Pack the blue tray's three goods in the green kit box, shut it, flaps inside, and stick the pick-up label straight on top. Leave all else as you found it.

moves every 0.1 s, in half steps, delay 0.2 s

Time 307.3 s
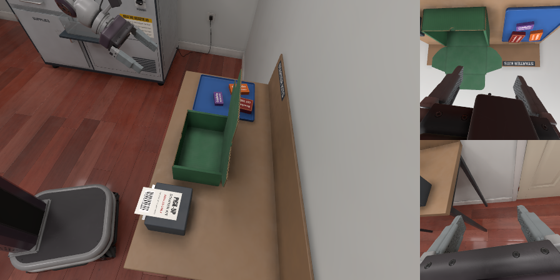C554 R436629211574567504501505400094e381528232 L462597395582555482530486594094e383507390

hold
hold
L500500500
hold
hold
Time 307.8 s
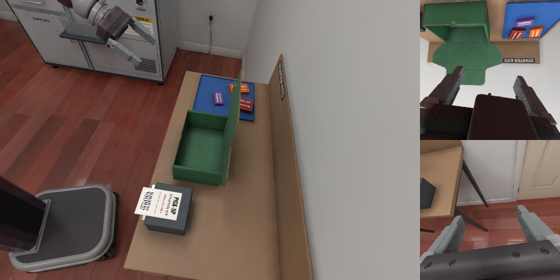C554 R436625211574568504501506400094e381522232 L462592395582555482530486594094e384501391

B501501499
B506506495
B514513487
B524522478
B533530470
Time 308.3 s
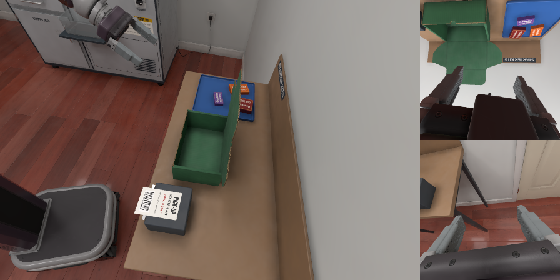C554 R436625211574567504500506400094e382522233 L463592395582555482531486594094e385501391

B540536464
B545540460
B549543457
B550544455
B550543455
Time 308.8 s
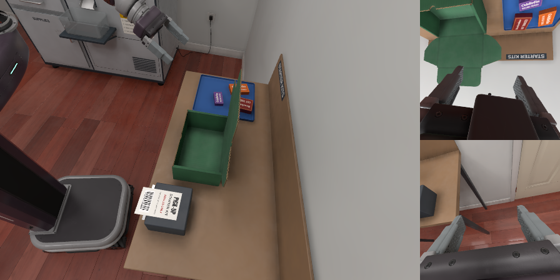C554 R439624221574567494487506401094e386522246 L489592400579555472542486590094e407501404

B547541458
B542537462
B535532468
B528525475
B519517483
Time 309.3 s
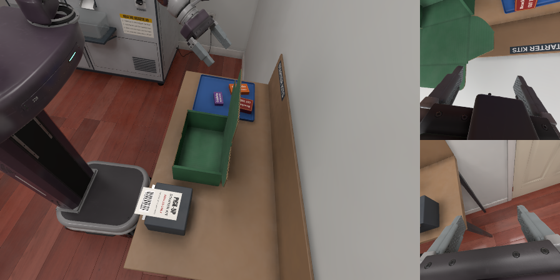C554 R444624231572568483473505404094e396522264 L521593401573555460555487582094e441501417

B509508491
hold
hold
hold
hold
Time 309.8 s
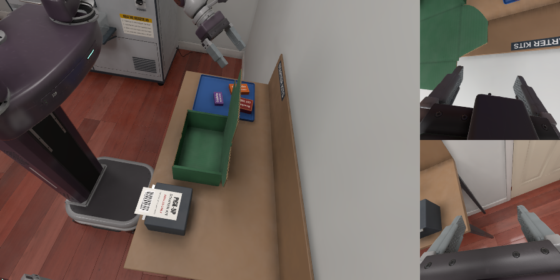C554 R445624233571567480468506405094e400522270 L529592400572555457559486580094e453501420

hold
hold
hold
hold
R514488528499490502500 L493524515497496514500
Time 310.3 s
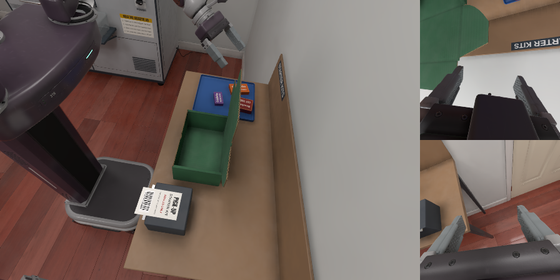C554 R445625233571568480469506405094e400522270 L529592399572555457559486580094e453501420

R532478557499478504500 L492552531494490530500
R550466584496466505500 L492580548492484542500
R559460600496458505500 L492594554494478549500
R562458609496454505500 L503600554499476548500
R562458611497454508500 L520598547504476544500
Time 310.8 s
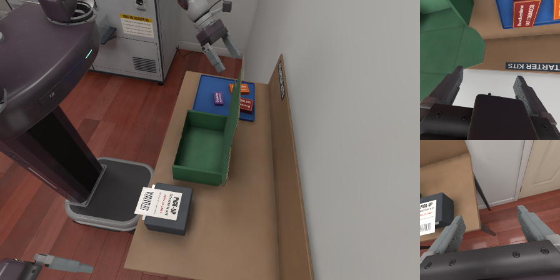C554 R453620245571570491485503401094e404517275 L528605406561568460553502585094e458504423

R562456611497454508500 L551586530511478531500
R561456609498454506500 L580568514516482516500
R556458603498456506500 L589554505517484506500
R550462595499458504500 L584544501517484499500
R540468577499466504500 L568532499514486496500
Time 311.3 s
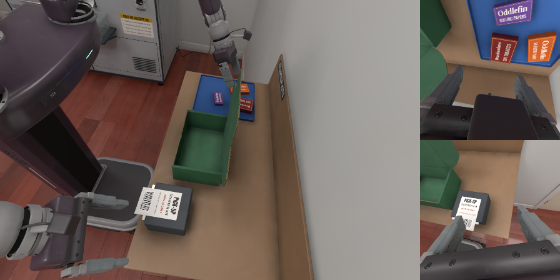C554 R470609273565575516525500403094e414505287 L540628414545586475534509593094e475519424

R528476556499476502500 L549520498510490495500
R513486530 L528506499506494496500
R503494511503494499500
hold
hold
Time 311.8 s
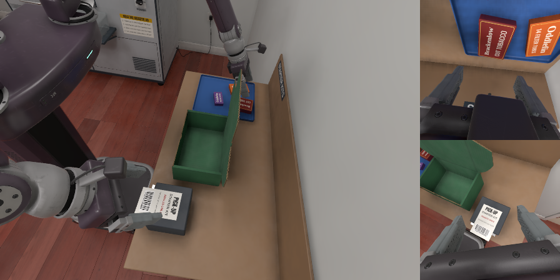C554 R479604288558577528544499410094e419500295 L553635414548587487526500597094e483530419

hold
hold
hold
L496498501
hold
hold
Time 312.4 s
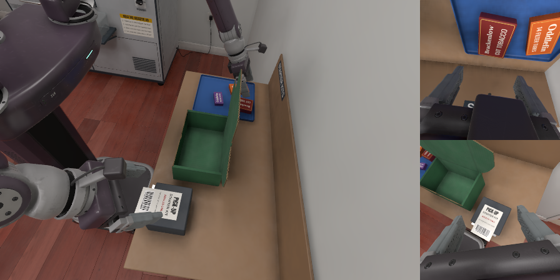C554 R479604288557576529546500411094e420500294 L554635414548587487525500597094e483530419

hold
L499522497
L503546497
R497498501 L505564497
L505564497501498498500
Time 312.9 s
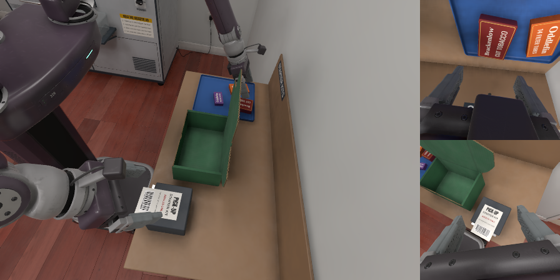C554 R478604288558576529546500411094e420500294 L553638414548587487526500597094e483531419

L503554499
L503540499
L502532501
R498498499 L500530500
L500528500
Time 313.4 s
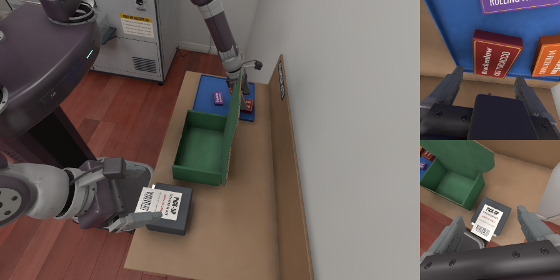C554 R478604288557576529546500411094e419500294 L555652413548587488525500597094e485546418

L500524500
L500514500
L498504499
hold
hold
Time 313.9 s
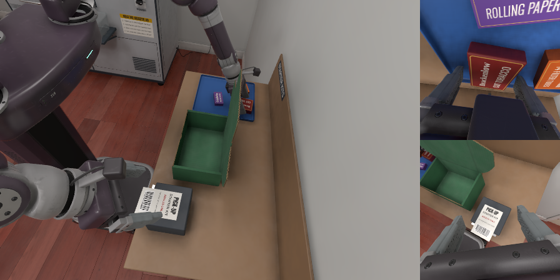C554 R478603288557576529546500411094e419500294 L556658413549587488525500597094e485553418

L497498501500500500475
hold
hold
hold
hold
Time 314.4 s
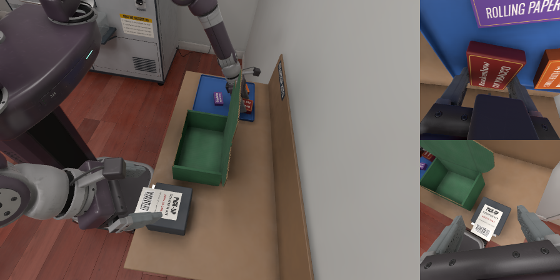C554 R478603288557576529546500411094e419500294 L556658413549587488525500597072e485553418

L498498499498500499497
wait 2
L497474501500500500500
L497450501
L496428501
L487420502
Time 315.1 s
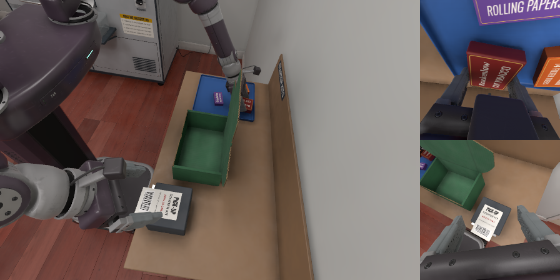C554 R479604288557576529546500411094e419500294 L556655413549587488525500597072e485551418

L476408503497498501500
L460406501492496506500
L425426498477490511500
L391456493465484518500
L375474488467478523500
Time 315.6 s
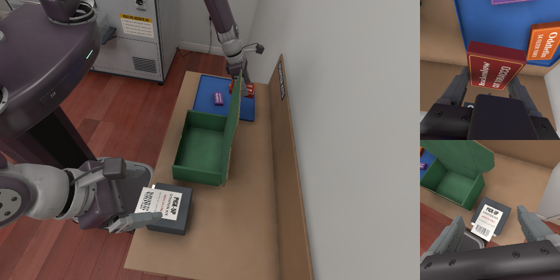C554 R478604288557576530546500411094e419500294 L550634414547587485523504597072e482530419

L374480479482478523500
L385484459501484522500
L401486435519492519500
L424486411527502513500
L446488396528510505500
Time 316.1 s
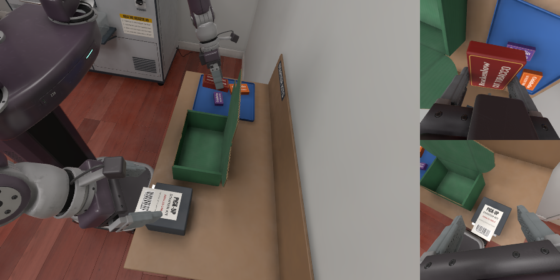C554 R478603288557576529546500411094e420500294 L521628408535591479503521598072e472513420

L462492388527516496500
L470494387525516489500
L481496386520514484500
L493500384517512480500
L506508382511510479500
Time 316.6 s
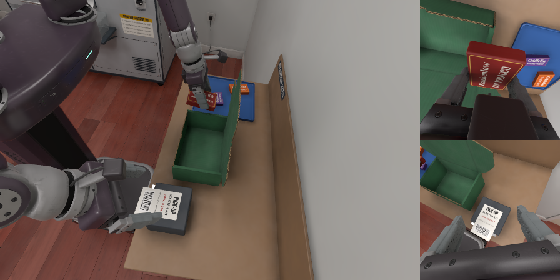C554 R478604287557576529546500411094e420500294 L509625380536593499512496599072e458511396

L516514383505506479500
L518518388492502485500
L518518396483498494500
L515514418479498499500
L509510442482498503500
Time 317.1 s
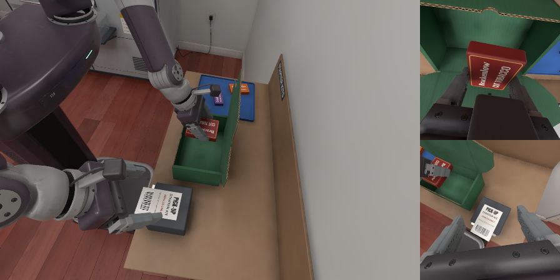C554 R479604287557576529545500411094e420500294 L511629349551586501516490598072e449523378

L505504472
L503500492494500500500
hold
hold
hold
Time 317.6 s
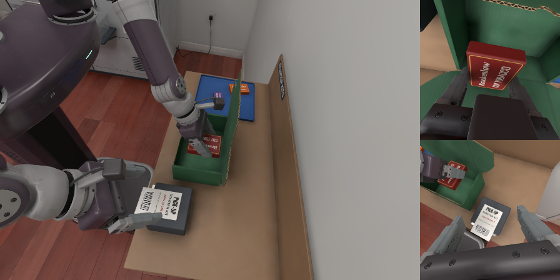C554 R478604287557576529546500411094e420500294 L513631339550586493514500599072e451528373

hold
hold
L499496504
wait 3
L502520501
L504544499
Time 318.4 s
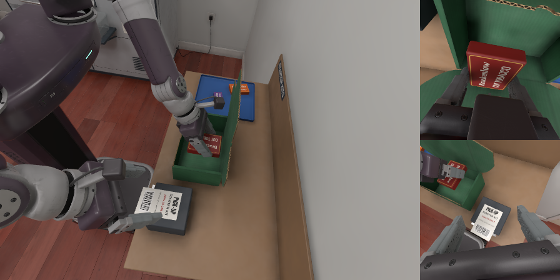C554 R478604287557576530546500411094e420500294 L513631339550586492515500599072e451528373

L502564501500498500500
L499574502
L497578503500500500500
L497572503
L497554501
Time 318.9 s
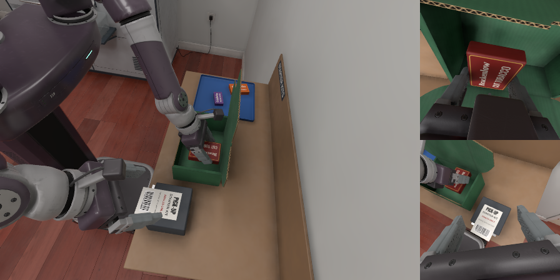C554 R478604287557576529545500411094e420500294 L514643338549587493514500599072e453539371

L497536501
L497524501
L499520502
L499510502
hold
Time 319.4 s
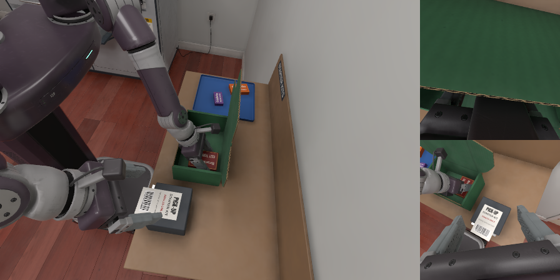C554 R478604287557576529545500411094e420500294 L514657338549587493514500599072e454551371

L497498501
hold
L497498503500500500508
hold
L499498502
hold
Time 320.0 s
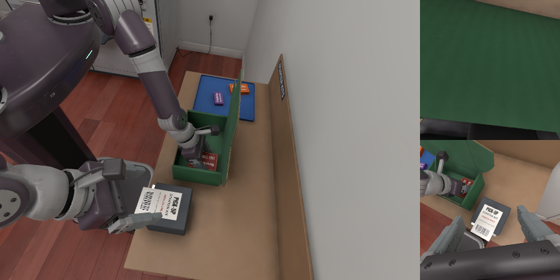C554 R478604287557576530546500411094e420500294 L514658338549587493514500599079e454553371

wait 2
L499494502
L499472502
L499444502
L497420501
L498408506
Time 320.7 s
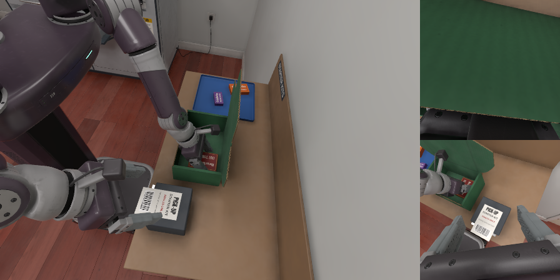C554 R478604287557576530546500411094e420500294 L514656338549587493514500599080e454551371

L499402516504498499500
L501408534507498498500
L505434573514496496500
L507464612518494497500
L506484628510492508500
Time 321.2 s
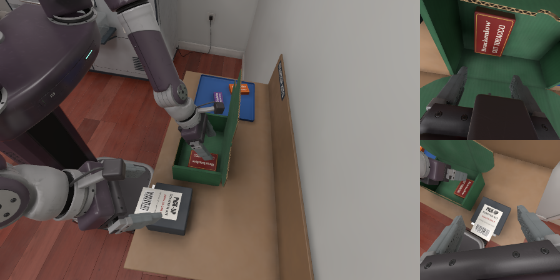C554 R478604287557576530546500411094e420500294 L514634341551586495514498599080e452530373

L504492628498488518500
L504496626486484523500
L505498624478484522500
L507498612475484519500
L509498600477484513500
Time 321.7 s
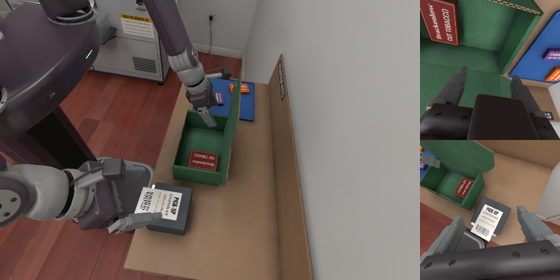C554 R478604287557576530546500411094e420500294 L517629371543590501506496600080e457519388

L514500596476484509500
L527502602471482505500
L542504607469484498500
L559504606473488491500
L573506603488492485500
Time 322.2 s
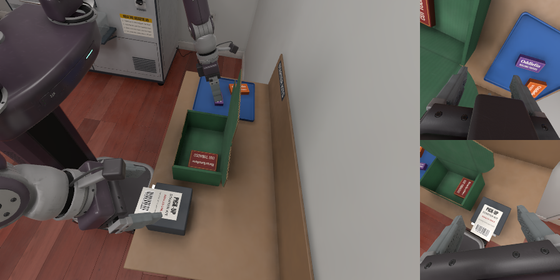C554 R478604287558576530545500411094e420500294 L521629399533593484491520598080e474512410

L580510601514494484500
L583510599533496484500
L582508595543498485500
L573504584542498487500
L559500564534498488500
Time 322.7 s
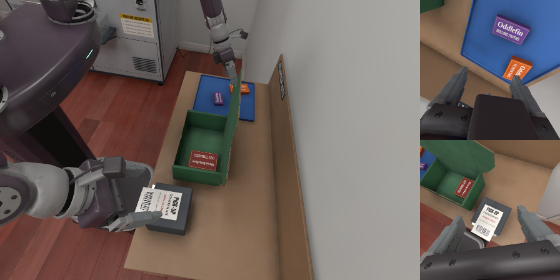C554 R478603288558576529545500411094e419500294 L539633426543589484487523596080e479522428

L541496541522498491500
L521494518512498496500
L509492503
hold
hold
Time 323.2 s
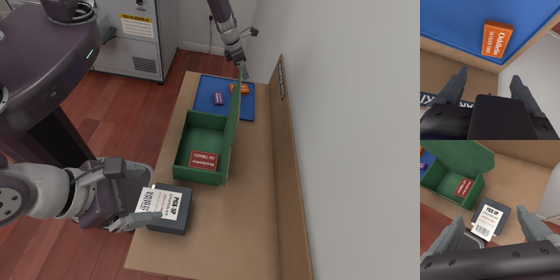C554 R478603288557576529546500411094e419500294 L552634440549587506487501599080e481529428

hold
hold
hold
L497498497
hold
hold
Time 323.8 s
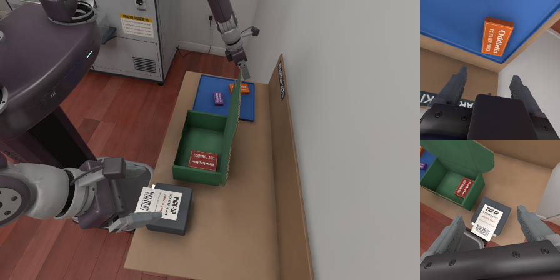C554 R478603288557576529546500411094e420500294 L552634440550586507486500599080e482529428

hold
L499522502
L501548503
L505564504
L506564502
